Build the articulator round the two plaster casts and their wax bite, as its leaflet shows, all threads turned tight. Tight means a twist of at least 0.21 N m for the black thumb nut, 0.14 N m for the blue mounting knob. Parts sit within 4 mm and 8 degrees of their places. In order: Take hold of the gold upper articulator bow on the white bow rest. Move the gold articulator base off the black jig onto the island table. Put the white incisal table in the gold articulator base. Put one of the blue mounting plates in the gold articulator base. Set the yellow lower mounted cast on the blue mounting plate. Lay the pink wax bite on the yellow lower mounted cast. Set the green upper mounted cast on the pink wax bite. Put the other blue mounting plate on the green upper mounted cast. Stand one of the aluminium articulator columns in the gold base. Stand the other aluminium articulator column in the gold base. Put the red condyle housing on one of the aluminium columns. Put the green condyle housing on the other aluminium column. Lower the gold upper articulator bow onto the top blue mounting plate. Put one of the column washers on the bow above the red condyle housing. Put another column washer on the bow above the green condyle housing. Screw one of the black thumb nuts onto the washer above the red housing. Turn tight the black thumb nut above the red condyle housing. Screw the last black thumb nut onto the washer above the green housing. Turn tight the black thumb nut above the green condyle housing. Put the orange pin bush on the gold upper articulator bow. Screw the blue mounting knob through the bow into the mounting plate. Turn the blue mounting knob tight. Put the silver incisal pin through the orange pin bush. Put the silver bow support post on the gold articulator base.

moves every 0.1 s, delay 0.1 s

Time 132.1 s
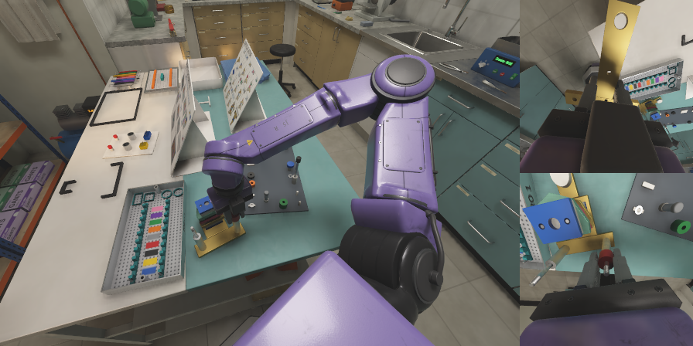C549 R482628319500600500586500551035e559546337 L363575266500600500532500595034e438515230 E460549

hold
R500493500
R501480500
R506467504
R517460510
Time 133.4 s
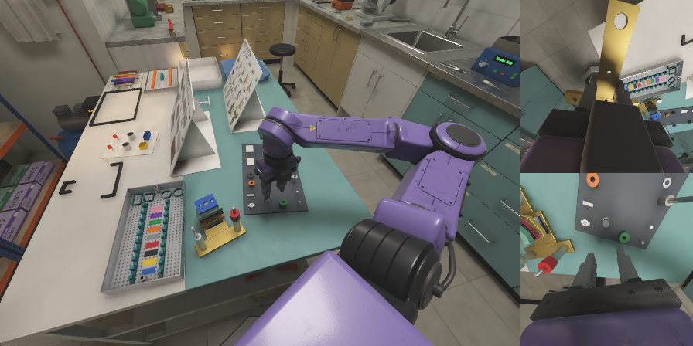C549 R512626339498600499585502552039e596582322 L363575266500600500532500595034e438515229 E460549

R516531507
R506518502
R503507501
hold
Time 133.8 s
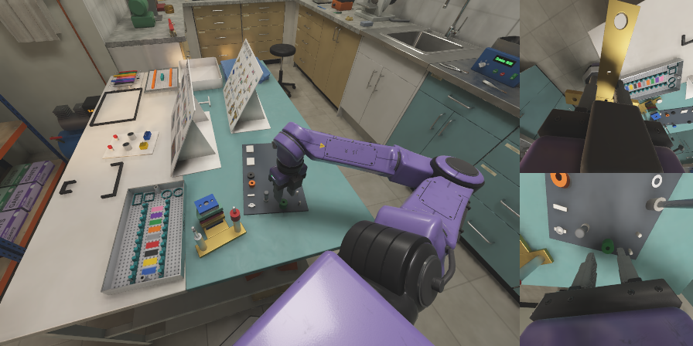C549 R518636342499600500586501552039e599588319 L363575266500600500532500595034e438515230 E460549

hold
hold
R499500500
hold
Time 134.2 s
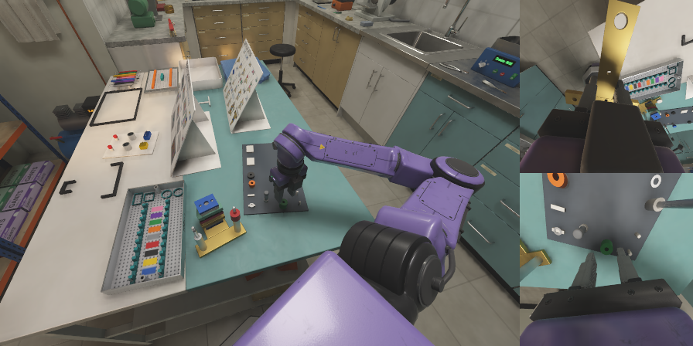C549 R518636342500600500586500552039e599588319 L363575266500600500532500595034e438515230 E460549

hold
hold
R501511500
R501522500
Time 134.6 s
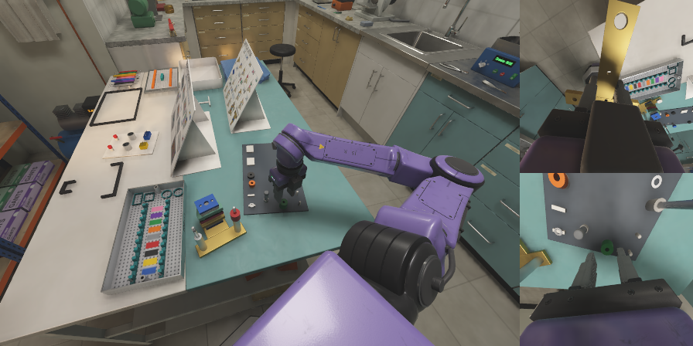C549 R518636342500600500586500552039e599587319 L363575266500600500532500595034e438515230 E460549

R501530500
R500530500
R500524500500500500500
R500517500
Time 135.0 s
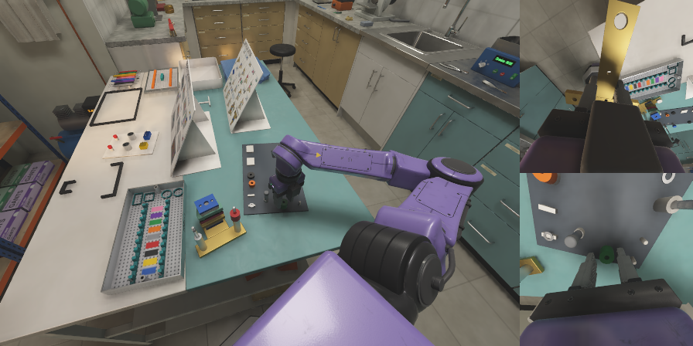C549 R518647342500600500586500552039e599588319 L363575266500600500532500595034e438515230 E460549

R500509500
hold
hold
hold
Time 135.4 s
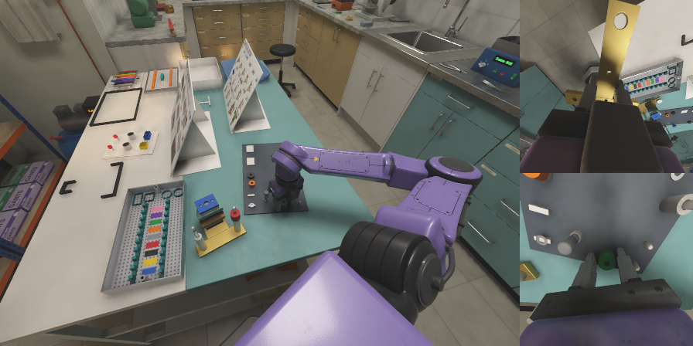C549 R518649342500600500586500551039e599588319 L363575266500600500532500595034e438515230 E460549

R500500500500500500481
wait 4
R500499499500500500494
hold
hold
R501500500
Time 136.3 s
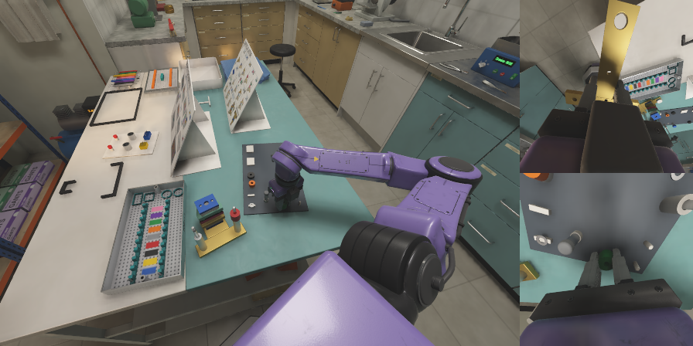C549 R518649342500600500586500551025e599588319 L363575266500600500532500595034e438515230 E460549

hold
hold
R500491500
R497480499
